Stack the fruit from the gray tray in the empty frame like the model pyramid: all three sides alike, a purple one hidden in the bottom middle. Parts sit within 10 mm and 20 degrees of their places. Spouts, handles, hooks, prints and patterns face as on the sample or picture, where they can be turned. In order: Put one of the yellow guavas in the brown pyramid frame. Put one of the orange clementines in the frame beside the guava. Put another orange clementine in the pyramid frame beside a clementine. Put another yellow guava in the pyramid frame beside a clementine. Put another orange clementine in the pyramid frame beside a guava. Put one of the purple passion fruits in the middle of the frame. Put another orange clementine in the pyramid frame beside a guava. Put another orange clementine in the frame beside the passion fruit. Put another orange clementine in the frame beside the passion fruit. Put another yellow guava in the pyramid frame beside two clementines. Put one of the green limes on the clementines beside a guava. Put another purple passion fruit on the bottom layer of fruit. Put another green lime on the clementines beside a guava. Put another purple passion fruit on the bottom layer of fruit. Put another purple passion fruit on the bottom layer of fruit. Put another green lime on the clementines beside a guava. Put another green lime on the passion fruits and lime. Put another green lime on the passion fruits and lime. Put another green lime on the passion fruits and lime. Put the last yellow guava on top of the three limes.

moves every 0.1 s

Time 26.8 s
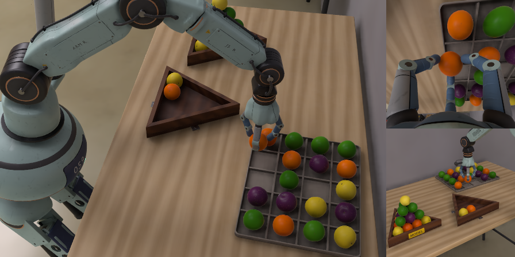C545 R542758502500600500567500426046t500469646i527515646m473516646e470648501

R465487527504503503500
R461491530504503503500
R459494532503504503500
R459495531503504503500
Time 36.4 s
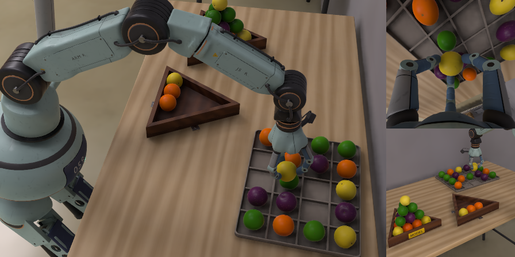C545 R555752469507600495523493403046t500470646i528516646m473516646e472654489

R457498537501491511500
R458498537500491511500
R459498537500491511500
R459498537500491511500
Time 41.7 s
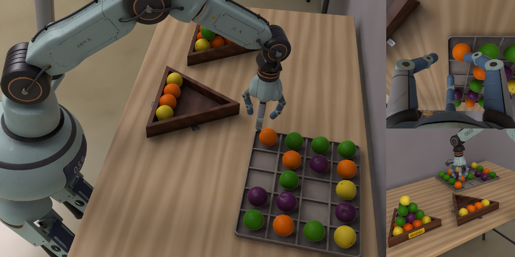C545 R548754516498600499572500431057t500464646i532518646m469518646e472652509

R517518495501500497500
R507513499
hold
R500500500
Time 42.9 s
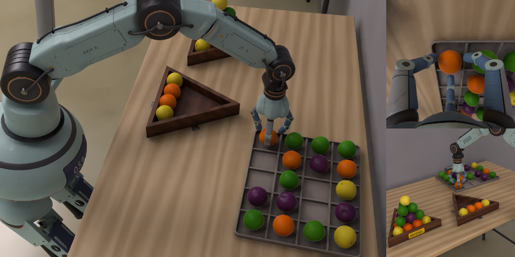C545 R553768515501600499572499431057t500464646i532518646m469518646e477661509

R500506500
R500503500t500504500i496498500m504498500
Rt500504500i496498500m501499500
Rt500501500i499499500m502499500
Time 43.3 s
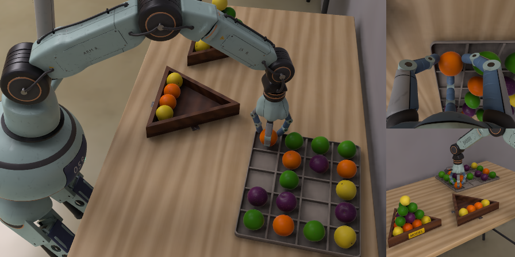C545 R553769515502600499572498431050t500468647i528517647m471517647e478661509

Rt500504499i495497498m506496498
Rt500507498i491494497m511494497
Rt500509497i489493496m512493496
Rm511494496
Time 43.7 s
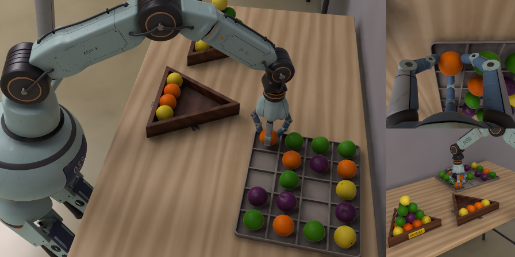C545 R553769515502600499572498431047t500468646i528516646m473516646e478661509

Ri490495497
R500498500
R500495500
R500490500
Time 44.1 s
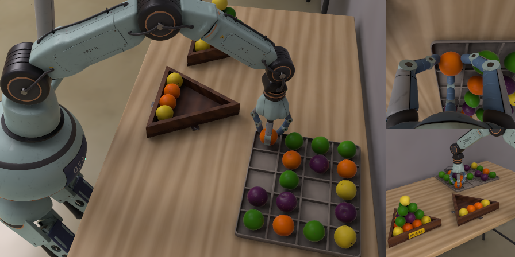C545 R553768515502600499572498431046t500469646i527515646m473516646e477661509

R499485501
R494481506
R488478511502498501500
R479479517504495502500
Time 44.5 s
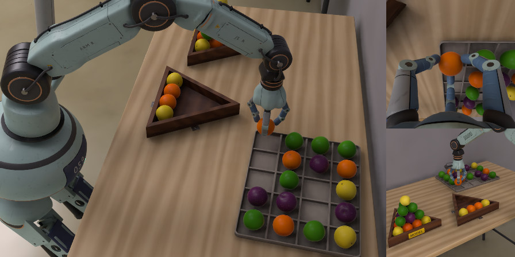C545 R550759518501600501573500432046t500469646i527515646m473516646e474655509

R472483523507493503500
R466487529509491503500
R462491532510490504500
R461493534511490504500i490495497m509493497
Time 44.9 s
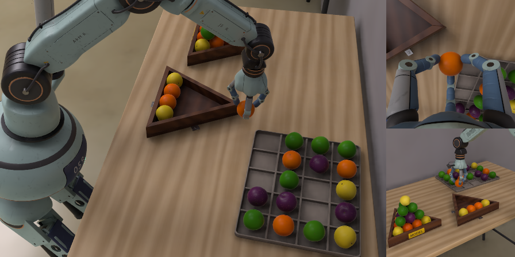C545 R535754532496599514582512443046t500469646i527515646m473516646e467644511

R460495535511489504500
R460496534511489504500
R460495535511489505500
R461495534511490505500
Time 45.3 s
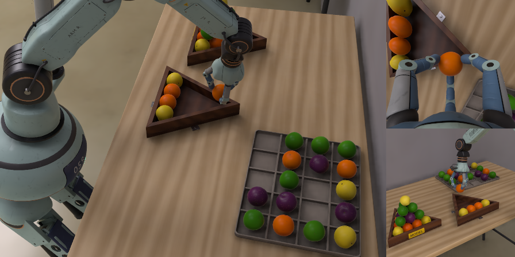C545 R518752547487595528589524460046t500469646i527516646m473515646e461637513

R460496535511489505500
R461497534511489504500
R462499533511490504500
R467504529509492503500
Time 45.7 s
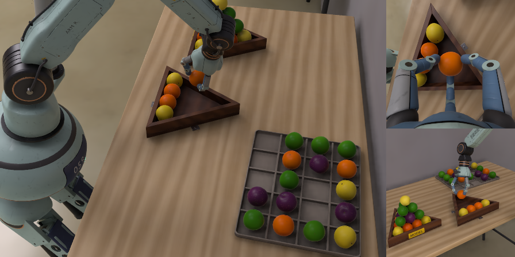C545 R501751563477589539592533478046t500469646i527516646m472515646e457634517

R473510524506495502500
R483514516503497502500
R492514507501499501500
R497509502
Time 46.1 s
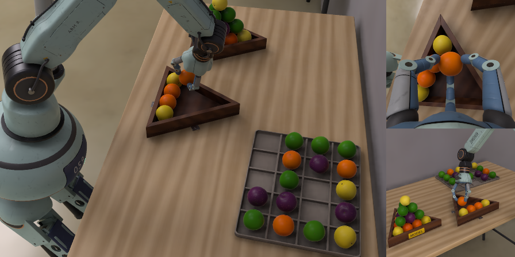C545 R495757568474587542592535483046t500469646i527516646m472515646e457636520

Rm511495497
hold
hold
hold
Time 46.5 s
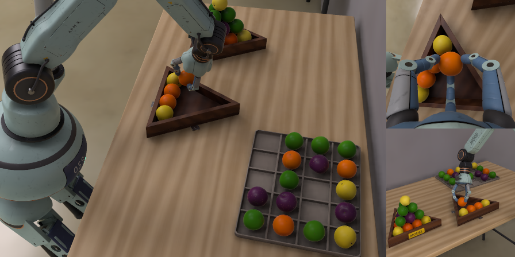C545 R494757568475587542592535483046t500469646i527516646m473516646e458636520

R501507500
R501514500
R500516500
R500516500
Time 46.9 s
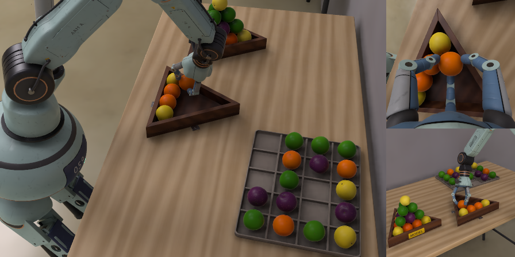C545 R495763569474587542592535483046t500469646i527516646m473516646e460639521

R500513500
R500510500t500505499i493496498m508495498
R500506500t500502499i498499499m503498499
Rt500499500i501501500m499501500
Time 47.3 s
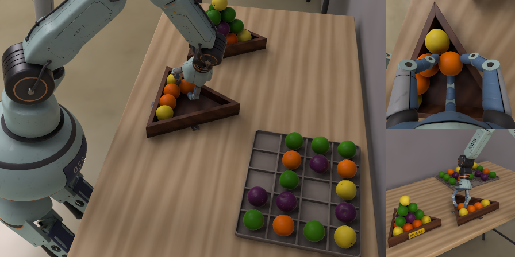C545 R495766568475587542592535483048t500468646i527515646m472516647e463641522

R500502500t500497500i502503501m497502500
R500502500500500500500t500497500i503503501m497502500
Rt500498500
Ri503504501
R500500500
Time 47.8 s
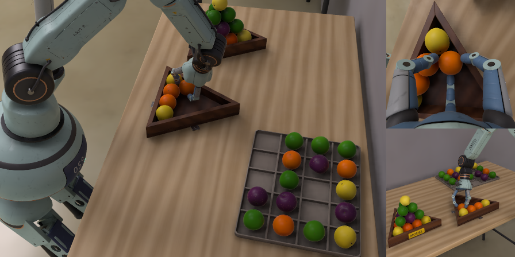C545 R495766568475587543592535483052t500465646i528515645m469518647e463641521

R502493497i504505501
R505485492i503505501
R509479481499500500500i502502500m499500500
R514479469498500499500t500499500i501500500
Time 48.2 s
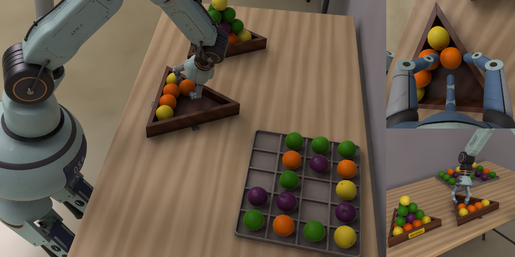C545 R497761564475587542592535482056t500465646i532519646m469518647e460638519

R518483460496500498500i500499500
R520488455494500497500
R521493452493501496500
R521497451493501496500
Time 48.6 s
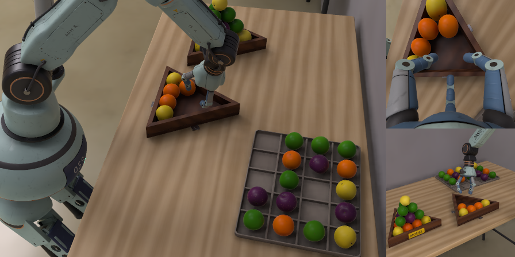C545 R505755545479591536593529479057t500464646i532519646m468518647e458635511

R521498451493500496500
R521498452492500496500
R520498453492501496500
R521498451493501496500
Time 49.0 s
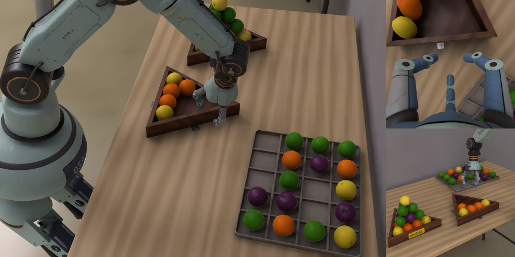C545 R514754523485595526595522476057t500464646i532519646m468518647e459635504

R521498451493500496500
R520499451493500496500
R520499452493501495500
R521498452492501495500
